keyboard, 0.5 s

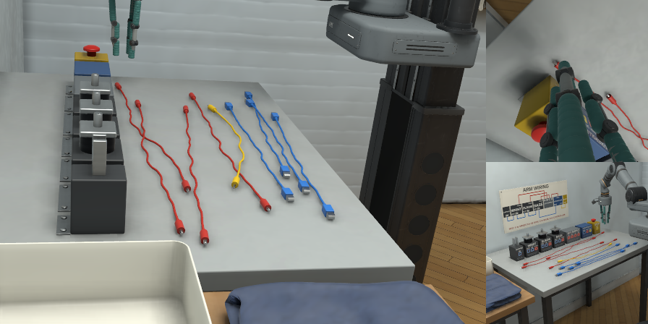R -256 398 1671, -1 100 0, 96 1 29, 32. Base. Camera 495, 4 37 93, 99 -10 0

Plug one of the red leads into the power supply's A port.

> a4 f51 s17 k3 e1 j6
